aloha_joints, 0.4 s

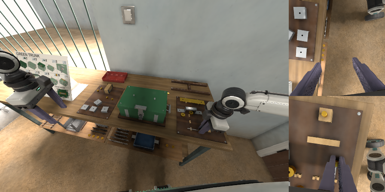R joints 91 76 -112 122 78 -72 156, 349 -340 819, 1 0 -100, -95 31 -1, 9. L joints 89 67 -84 101 90 -95 -59, 449 371 942, 0 0 -100, -100 4 0, 76. Torso joints 354. Base. Head -6 46. Camera 150 -8 1324, 69 -7 -72, -10 -99 0
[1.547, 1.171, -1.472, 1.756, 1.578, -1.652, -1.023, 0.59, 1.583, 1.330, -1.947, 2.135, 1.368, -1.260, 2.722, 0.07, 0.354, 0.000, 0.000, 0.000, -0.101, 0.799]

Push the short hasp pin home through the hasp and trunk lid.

[1.545, 1.172, -1.473, 1.756, 1.577, -1.649, -1.023, 0.59, 1.670, 1.339, -1.953, 2.162, 1.422, -1.317, 2.725, 0.00, 0.355, 0.000, 0.000, 0.000, -0.101, 0.799]
